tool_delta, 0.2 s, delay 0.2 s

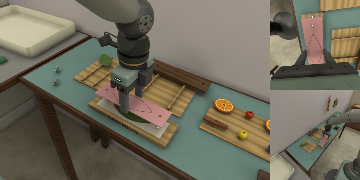R 4 384 391, 0 100 0, 55 0 83, 57. Camera 455, 2 66 75, 100 -3 0

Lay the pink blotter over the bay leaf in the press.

R500501504500500500495
